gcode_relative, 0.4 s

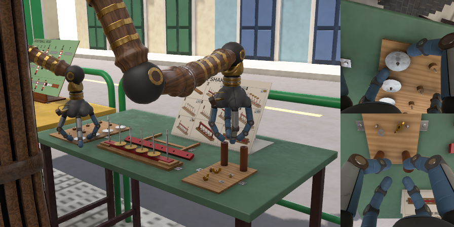R 537 -422 113, 0 0 -100, 71 70 0, 39, tips 0 -30 179, 29 0 179, 0 29 179, -29 0 179. L 386 262 7, 0 0 -100, -83 55 0, 56, tips 0 38 168, 146 0 157, 0 -37 168, -145 0 158. Base. Camera -557 -1135 520, 72 65 -24, 67 -74 -2

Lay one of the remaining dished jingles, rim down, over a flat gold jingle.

T1 G91 G1 X0.0 Y0.0 Z0.0 A0.0 B0.0 C0.0 S39.8
T2 G91 G1 X0.1 Y0.5 Z-0.6 A0.0 B0.0 C0.0 S44.3
T2 M100 (thumb) 0.0 -6.3 -5.2
T2 M100 (middle) 0.0 5.4 -4.9
